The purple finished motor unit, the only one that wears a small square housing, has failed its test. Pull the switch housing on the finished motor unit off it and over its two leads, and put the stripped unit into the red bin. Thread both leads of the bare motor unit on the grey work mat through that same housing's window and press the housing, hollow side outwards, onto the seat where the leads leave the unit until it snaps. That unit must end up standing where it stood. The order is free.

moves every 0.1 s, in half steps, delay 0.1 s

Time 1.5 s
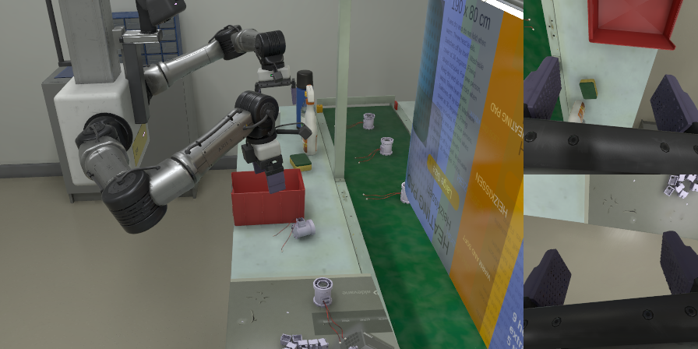C528 R498652527513599504532500405094e431635480 L506646639509599490401510507094e469617717

hold
R500496500 L500496500
R500486500e500488500 L500486500e500488500
R500474500e500472500 L500474500e500474500
R500462500e500462500 L500462500e500462500
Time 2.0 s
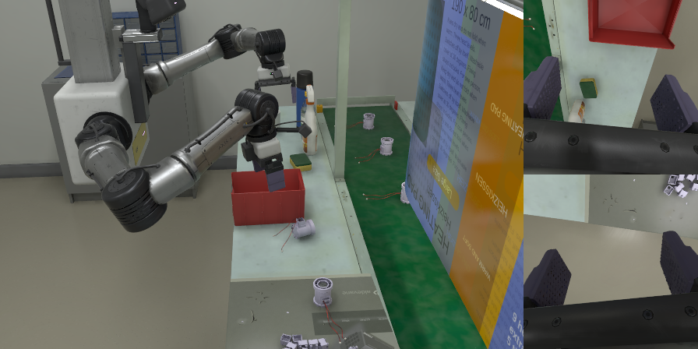C528 R498649527513599504532500405094e431634480 L506644639509599489401509507094e469616717

R500454500e502458501 L500454500e500456500
R500446500e504454502 L500446500e499450497
R500450500e502454501 L500450500e499454497
R501460498e500460500 L500460500e500460500
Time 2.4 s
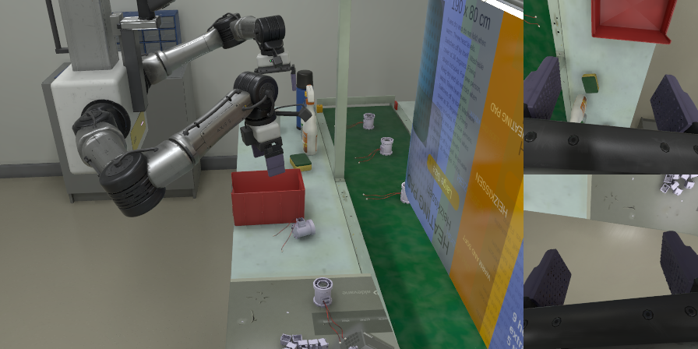C528 R498639527513599505532500405094e431625480 L506634639509599489401510507094e469607717

R500464500e500460500 L500462500e500462500
R500464500e500462500 L500464500e500462500
R500462500e500462500 L500464500e500462500
R500462500e500462500 L500462500e500462500
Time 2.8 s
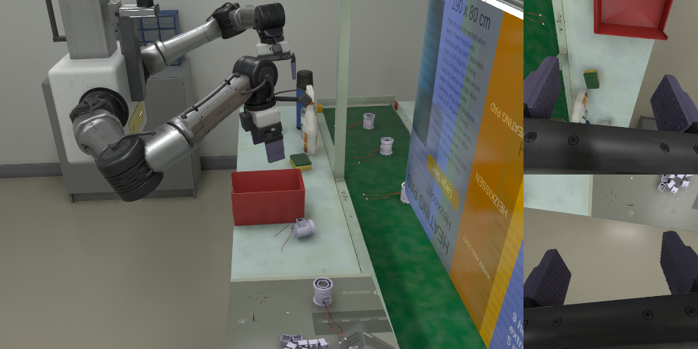C528 R498631527513599504532500405094e431617480 L506626639509599489401510507094e469598717

R500462500e500462500 L500462500e500462500
R500462500e500462500 L500462500e500462500
R500462500e500462500 L500462500e500462500
R500462500e500462500 L500462500e500462500
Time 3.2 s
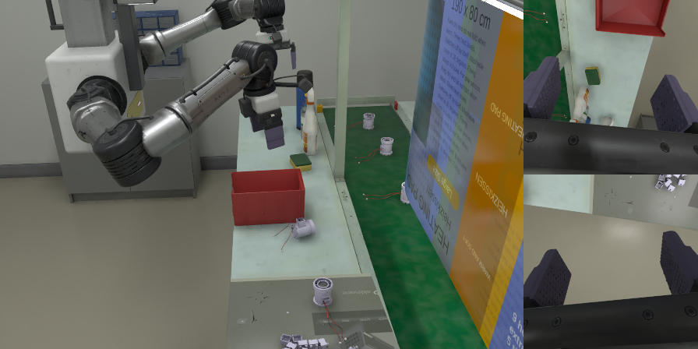C528 R498623527513599504532500405094e431609480 L506618639509599489401510507094e469590717

R500462500e500462500 L500462500e500462500
R500462500e500462500 L500462500e500462500
R500464500e500462500 L500464500e500464500
R500470500e498466499 L500470500e502468501
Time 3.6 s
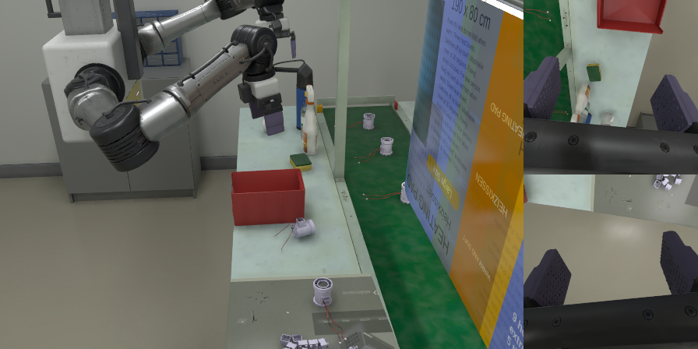C528 R498615527513599504532500405094e431601480 L506610639509599489401510507094e469582717

R500480500e496470498 L500480500e502472501
R500492500
hold
hold
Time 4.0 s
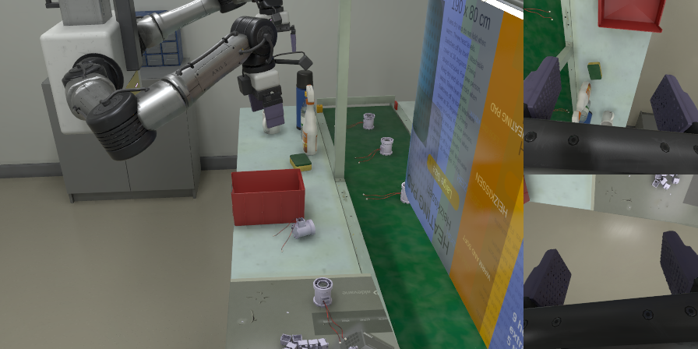C528 R499612527513599504532500405094e431595480 L506606639509599489401510507094e469576717

hold
hold
B502500500
B511500500
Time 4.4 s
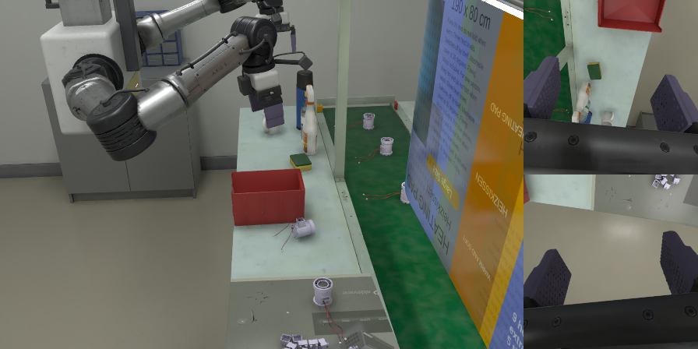C528 R498611527513599504532500405094e431595480 L506606639509599489401510507094e469577717

B526500500
B541499500
B550499501
B551500501
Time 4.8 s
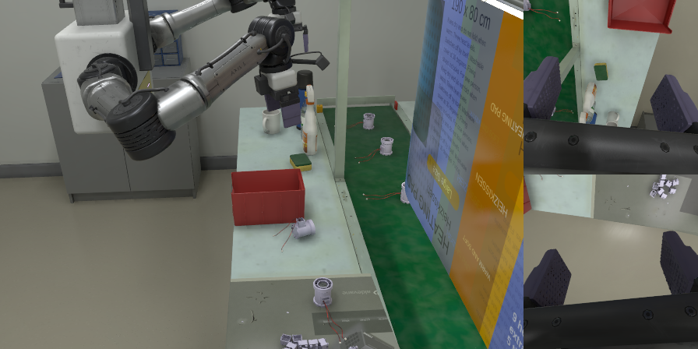C528 R511612527513599504532500405094e440595480 L518606639509599489401510507094e479577717

B544500500
B531499500
B513500500
hold
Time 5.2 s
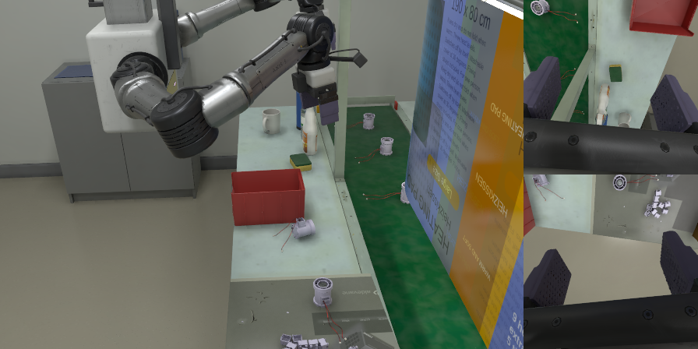C528 R528611527513599504532500405094e459595480 L536606639509599489401510507094e497577717

hold
hold
hold
hold
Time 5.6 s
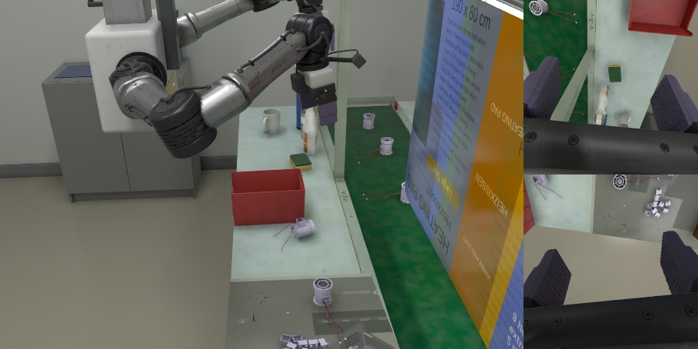C528 R527611527513599504532500405094e459595480 L535606639509599489401510507094e497577717

hold
hold
hold
R496546527509502495476 L491516491481488502460
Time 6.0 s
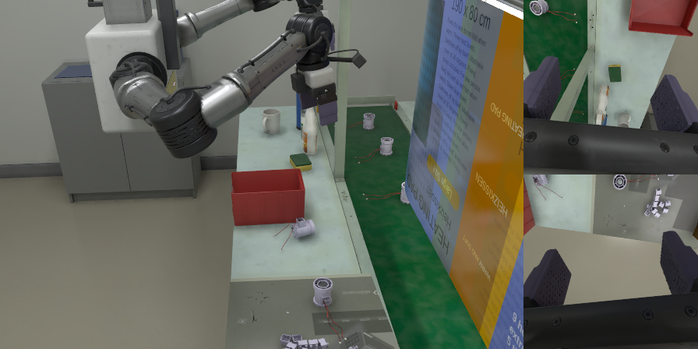C528 R527611528513599504532500405094e459595480 L535606640509599489401510507094e497576717

R491594554520506492500 L481534480464478505460
R487618567525508490500 L476544477456474507460
R488612565524508487500 L477540475454474507500
R492610563524506487500 L479538474454472507460
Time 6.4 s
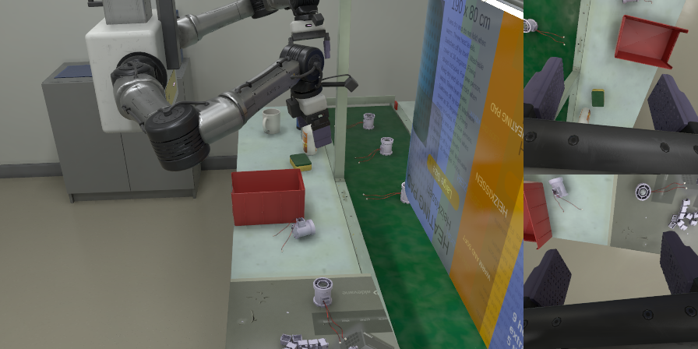C528 R525630538519597517529511405089e456601479 L531613636509594467401506490084e497584724

R491612564524506487500 L480538477454472507460
R490612566523504485500e496530500 L480538477454474507460
R492610567520502483500 L480538477454474507468
R493610568516500481500 L480538477454474507500
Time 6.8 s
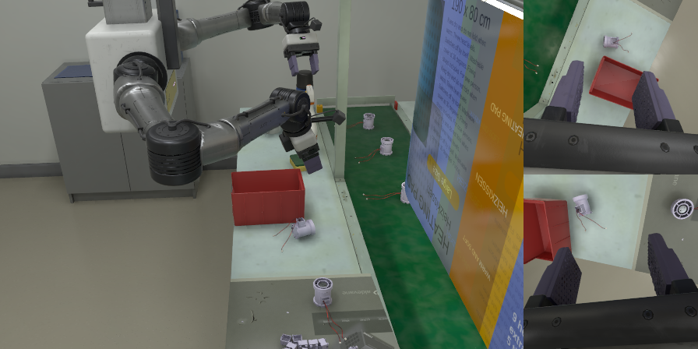C528 R524653552529590531527523406070e454608478 L527621630514579440405494470048e493597733

R494610571513500478500 L481538480454476507500
R494608571511498477500 L479538483454480508500
R494606571509498473500 L478538485453484510500e471568528
R491606569505498471500 L479538488452486512500
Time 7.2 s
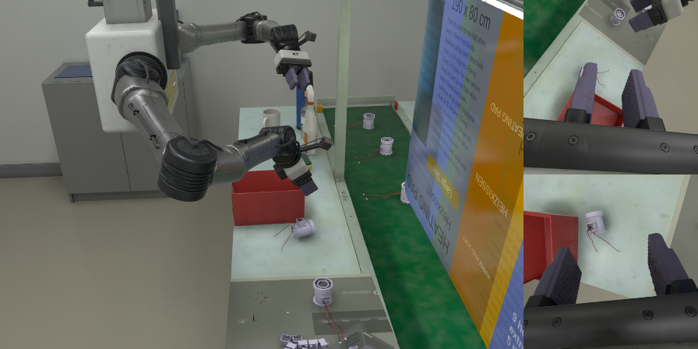C528 R523676566542582539531527409070e459618481 L522629626522556420412477459029e489611740

R485606571502500470500 L480538490451488514500
R479604570499502466500 L479540492451490514500
R474602567495506464500 L478540494449492513500
R472602566492508462500 L480540495449492513500
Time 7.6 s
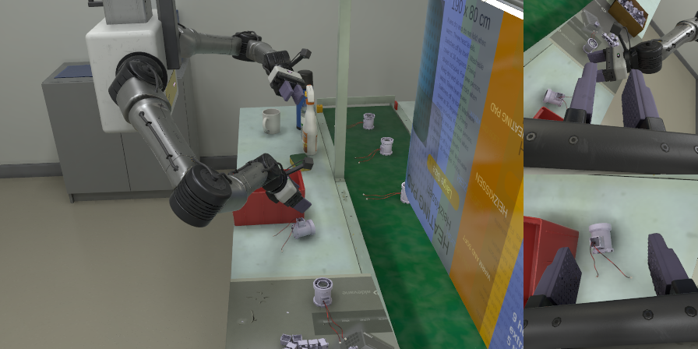C528 R519698581560570539537519409070e462638489 L518637624525527407418454465029e481628744

R471600568491506460500 L480540495449492513500
R469600567493506461500 L482538496451492514500
R470592561493506463500 L482536496454492513500
R481558539494506475500 L489524499470494507500
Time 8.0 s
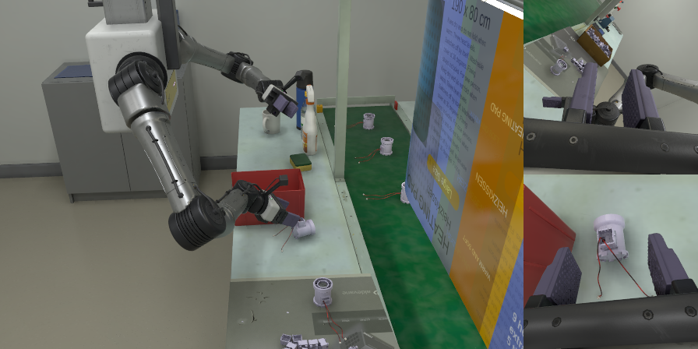C528 R513719594578553532535504407070e457664503 L514645623529495404426436480029e471647744

hold
R504500500
hold
R500506500
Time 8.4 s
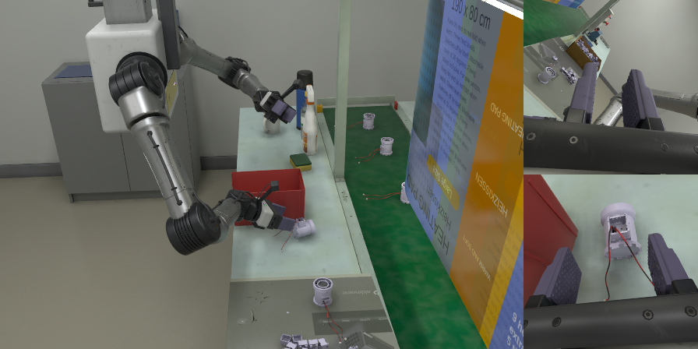C528 R512724598583547530534500406070e453673510 L513647623531487406427433485029e468652743

R509524495499498502500
R521542488499496502500
R528546489499496502500
R526542497
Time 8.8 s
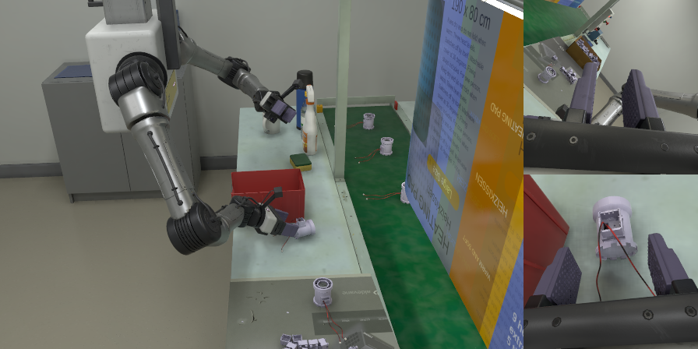C528 R514730596582548531535499406070e454673511 L513648623531487406427433485029e468652743

R522532504e515506519
R517522506
R510510503
hold
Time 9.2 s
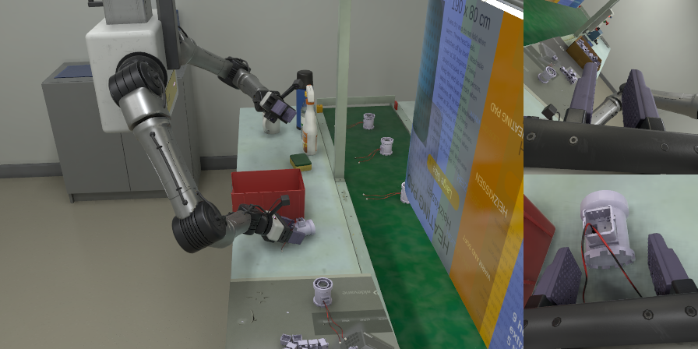C528 R519736597582549531536500407070e456675515 L513648623531487406427433485029e468652743

R500500500
R500500500498500499460
R502500501498500499460
R500500500500500500460
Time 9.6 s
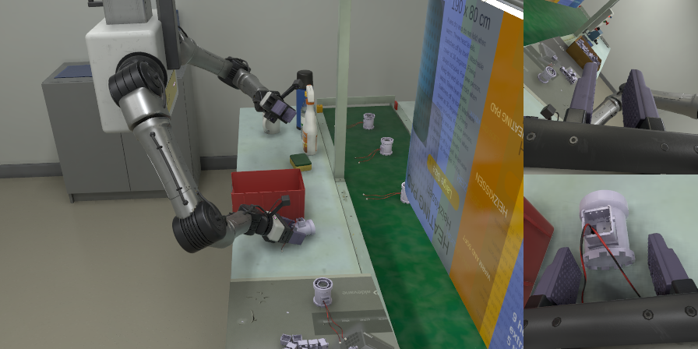C528 R519736597582549531536499407070e456675515 L513648623531487406427433485029e468652743

hold
hold
R500500500500500500460
R500500500500500500460
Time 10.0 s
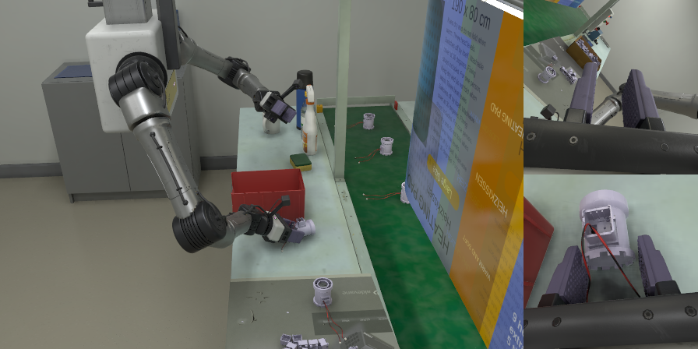C528 R519736597582549531536499407049e456675515 L513648623531487406427433485029e468652743

R500500500500500500490
R500500500500500500490
R500500500500500500490
hold
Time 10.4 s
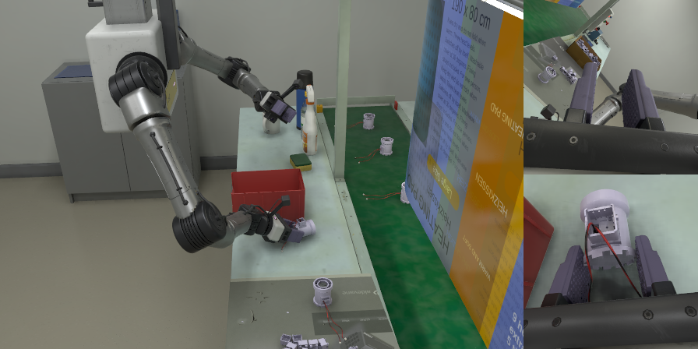C528 R519736597582549531536499407048e456675515 L513648623531487406427433485029e468652743

hold
hold
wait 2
Re518490500
Re529484501
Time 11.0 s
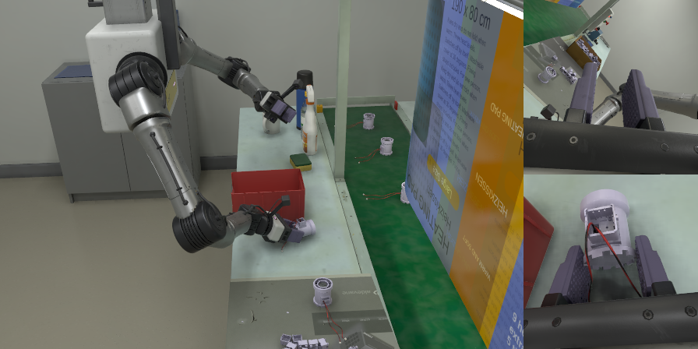C528 R519736597582549531536499407048e456675515 L513648623531487406427433485029e468652743

R500496500e528482498
R500470500499500502500e514482489
R500442500498500504500e511476478 L503500499
R500426500496500507500 L504500500
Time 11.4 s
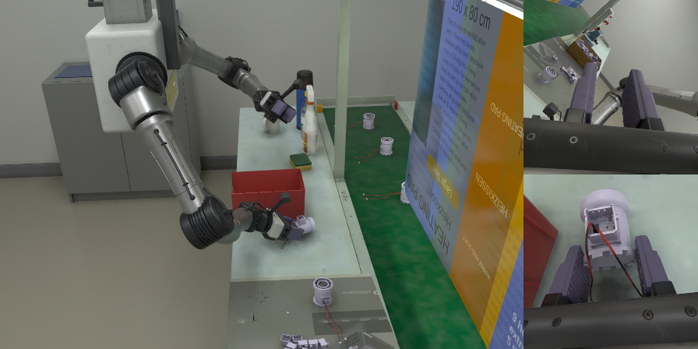C528 R518732597581550531536499407048e461671514 L513648623531487406427433485029e468652743

R502420501497500512500
R504416502495500515500 L504500502
R502416501493500519500 L504500502
R500414500492500521500 L505500503
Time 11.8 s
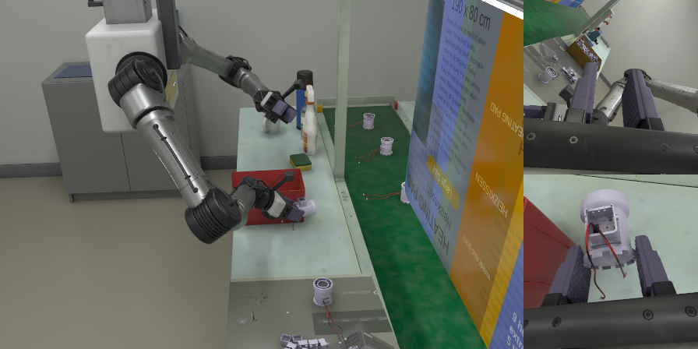C528 R519715597576558529536499407048e466663509 L514648623531487406427433485029e469651743

R500414500492500521500
R502418501497502519500 L504502502
R501426503506504519500
R503440504518506518500 L504500502
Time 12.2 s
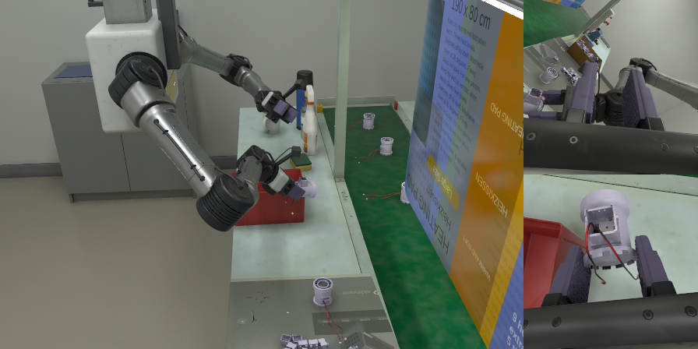C528 R519698597567569526535501406048e473653506 L515648624531487406427433485029e470649743

R505450504531508515500
R506460505540512513500 L504500502
R505468507547514512500 L502502501
R505470507550514511500 L504502502
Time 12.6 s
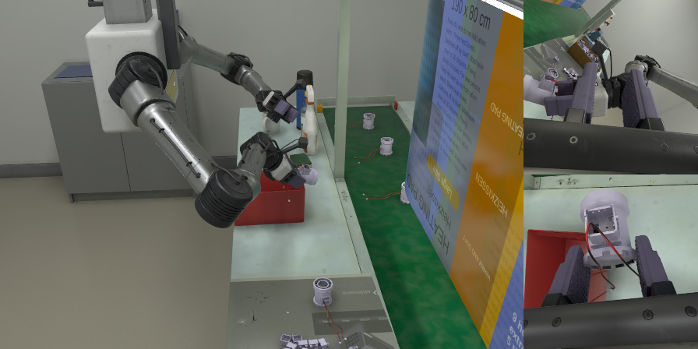C528 R519688598561569538527527408048e473648502 L515648624531487406427433485029e471648743

R505470507550514511500
R506468505549514513500 L504500502
R506468505547512512500
R507468504548514510500 L504500502
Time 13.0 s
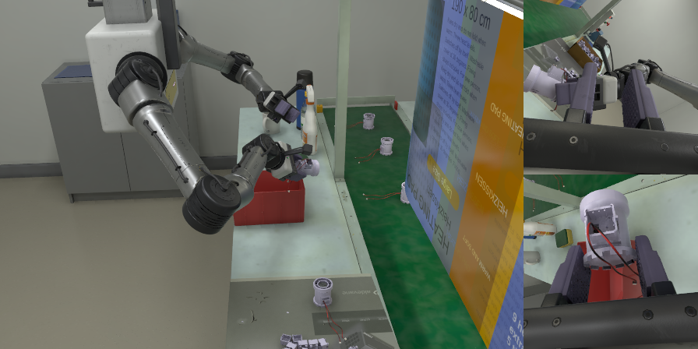C528 R521681600560557555514561422048e467649497 L516648624531487406427433485029e471647743

R507468504550514511500
R506466505550514511500 L504500502
R507466504548514510500 L504502502
R507466504547514512500 L504500502
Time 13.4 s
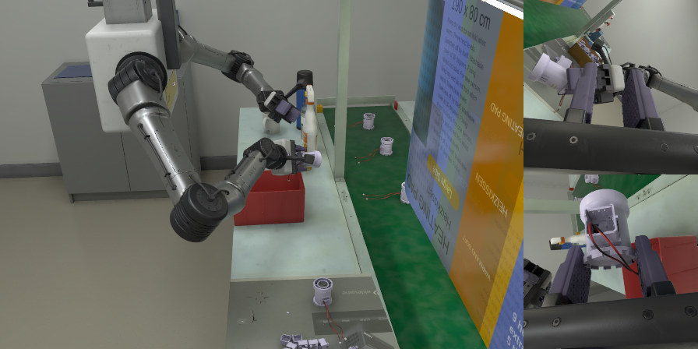C528 R522674600562540567501585448048e460652495 L517648625531487406427433485029e472646744

R507468504549514513500 L504500502
R507466504549514513500 L504500502
R507466504547516512500 L504502502
R507464504546518516500 L504502502
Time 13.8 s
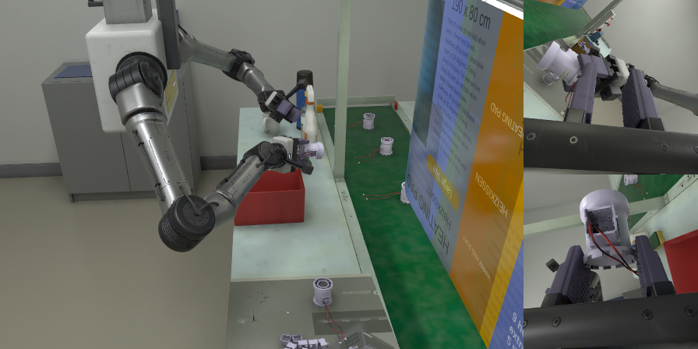C528 R524667601567522571488598481048e452661497 L517648625531487406427433485029e472645744

R510466503545520518500
R510464503541522520500 L504500502
R510464503540524522500
R510464503540524522500 L504500500
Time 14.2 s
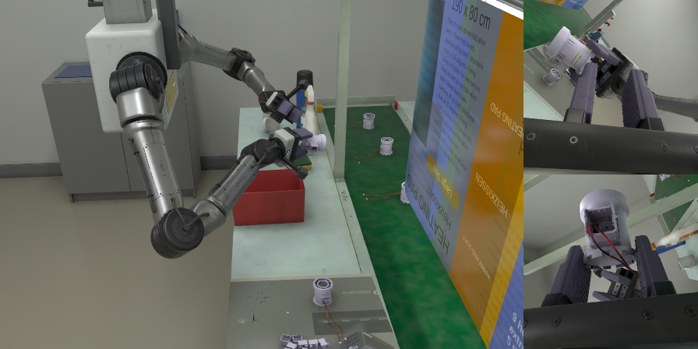C528 R526659601575510566474595515048e444673506 L518649625531487406427433485029e473644744

R510466503540524522500
R511466501540524524500 L505500494
R510466503541524525500 L506500487
R510466503541522525500 L508500479
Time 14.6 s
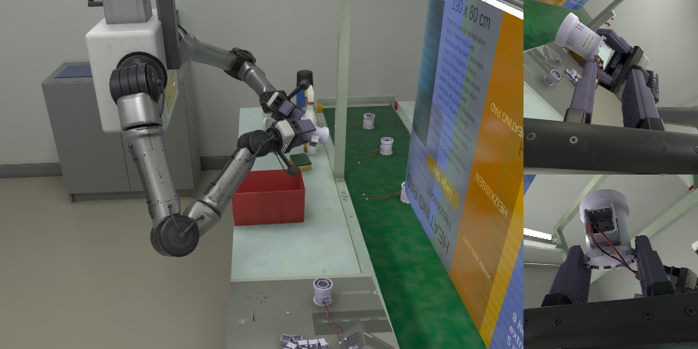C528 R528652602584506554464580547048e439685521 L519649625531487406427433485029e474644743

R510466503540522522500e499536589 L511500474
R508466502540524524500e502530595 L511498468
R509466500540524524500 L512498466
R508466502540524524500 L510500465
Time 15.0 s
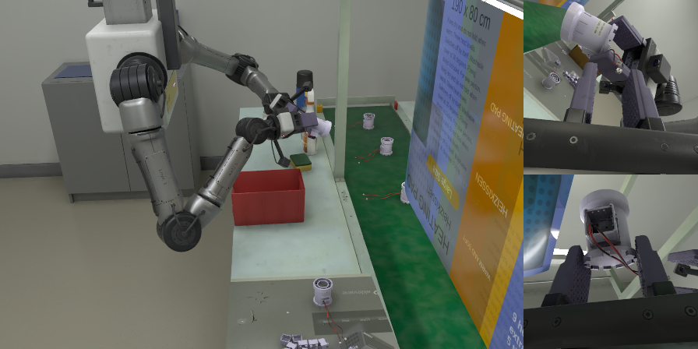C528 R530645602591507541462555574048e438693540 L521648618531487406427433485029e476648739

R510468503540524524500 L510500465
R510466503540524524500 L512500466
R507466504540522522500 L512498466
R507468504540524522500 L512498466
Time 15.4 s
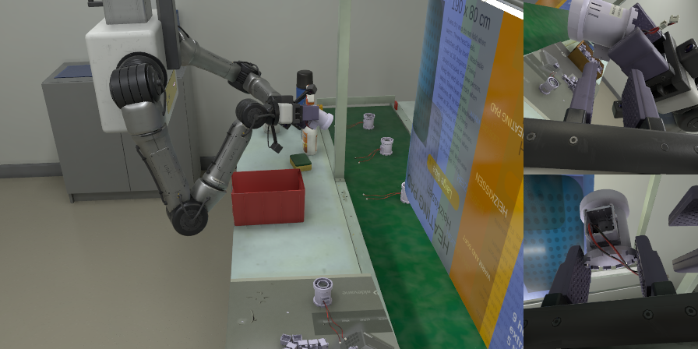C528 R531638602595514527470524592048e441695564 L524648611531487406427433485029e478653731

R505472503538522523500e526482593 L511500468
R504480506524512514500e523486549 L506504478
R502488505 L502506483
R500498500502500501500
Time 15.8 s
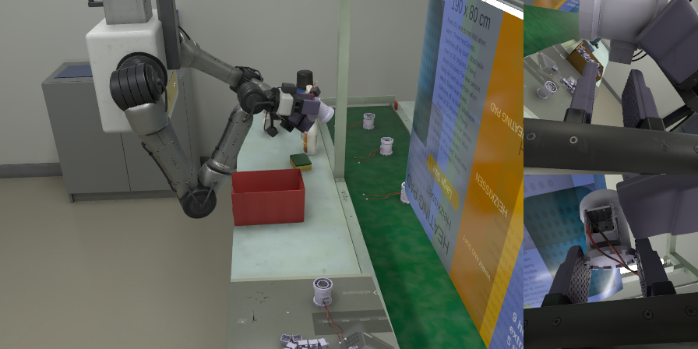C528 R533633603596521519480500598048e445692582 L525648606531487406427433485029e480657725

R500500500500500500500
hold
hold
hold
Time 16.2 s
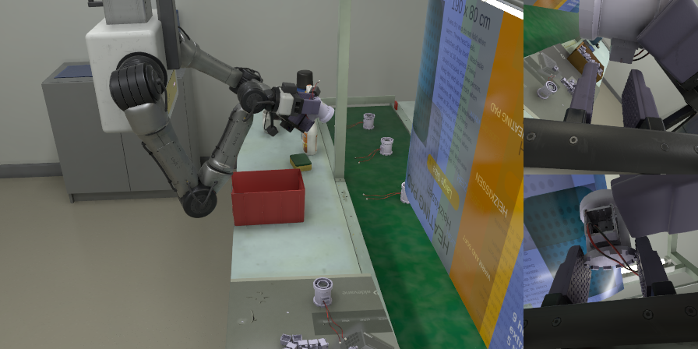C528 R533633603596521519480500598048e445692583 L525648606531487406427433485029e480657725

hold
hold
hold
hold
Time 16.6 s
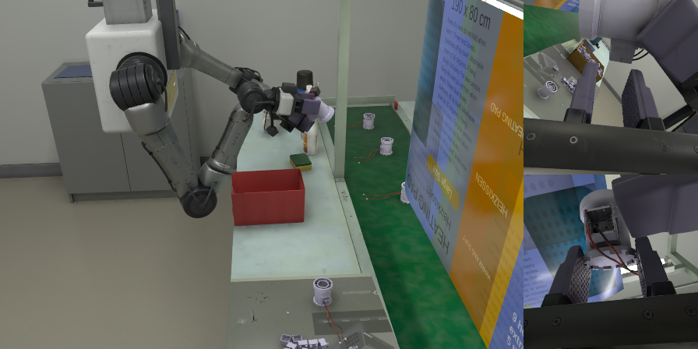C528 R533633603596521519480500598048e445692582 L525648606531487406427433485029e479657725

hold
hold
hold
hold
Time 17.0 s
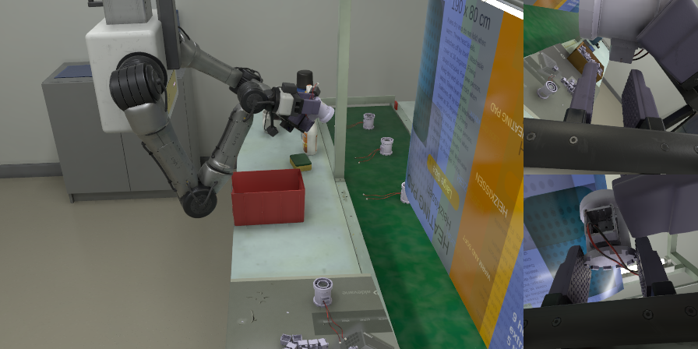C528 R533633603596521519480500598048e445692582 L525648606531487406427433485029e479657725

hold
hold
hold
hold
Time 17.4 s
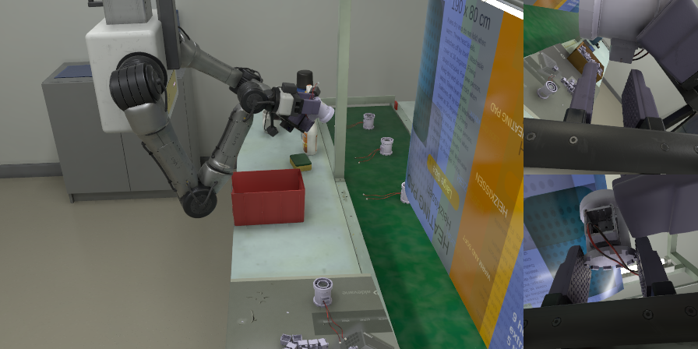C528 R533633603596521519480500598048e445692582 L525648606531487406427433485029e479657725

L504494491500502500500
L507488481498504499500
R500500500 L509486478498504499500
L508490479500504500500
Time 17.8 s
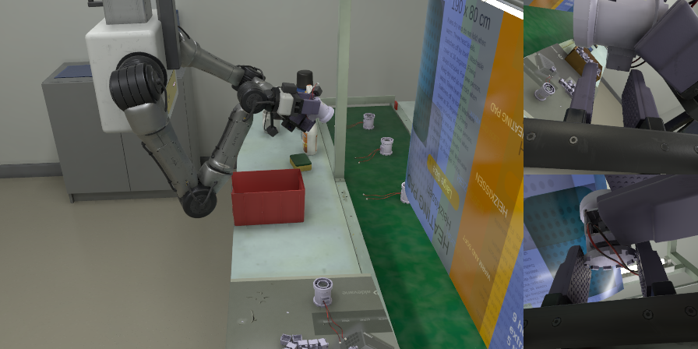C528 R533633603596521519481501598048e445692582 L526647603530486405427433487029e482655723

L506488478
L505492485
L502496492
hold
